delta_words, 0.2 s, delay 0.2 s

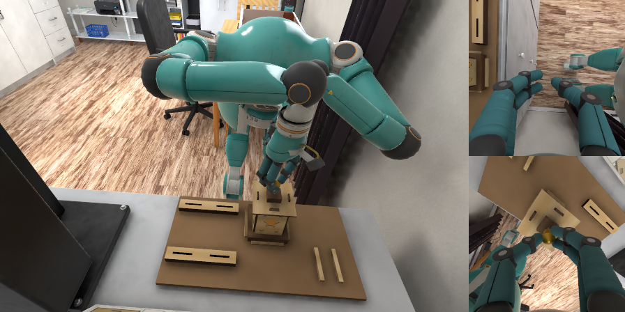R 115 403 359, -1 100 1, -80 0 -60, 12, tips 0 -14 145, 12 14 146, -12 15 146. L 131 470 594, -38 93 -2, 4 3 100, 12, tips 0 15 146, 12 -14 147, -12 -14 147. Camera 600, 3 68 74, 100 -4 0

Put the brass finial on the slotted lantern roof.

R right 1 down 3 near 1 tipleft 1 close 12t500512494i500491496m500489496 L right 0 open 1t500500500i500499500m500501500
